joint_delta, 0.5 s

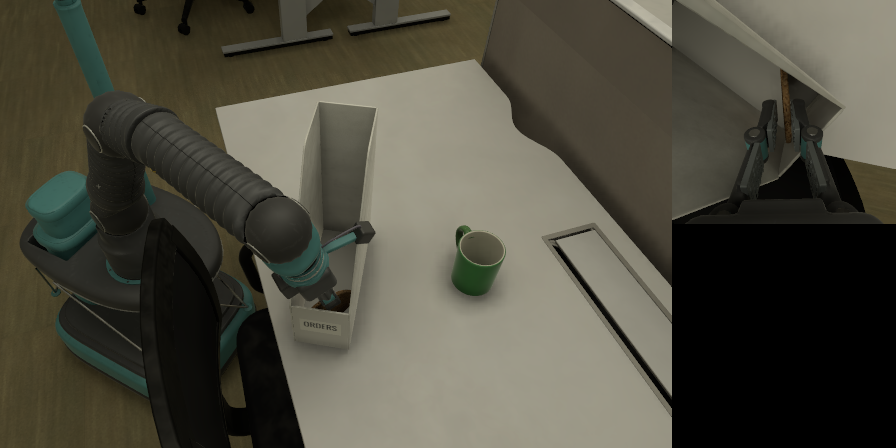R joints 16 25 63 19 92 108, 654 -95 806, 10 30 -95, 84 -54 -9, 13. Torso joints 152. Camera 878 -487 1508, -30 57 -76, 89 46 0

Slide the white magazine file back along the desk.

R515515416528577474500
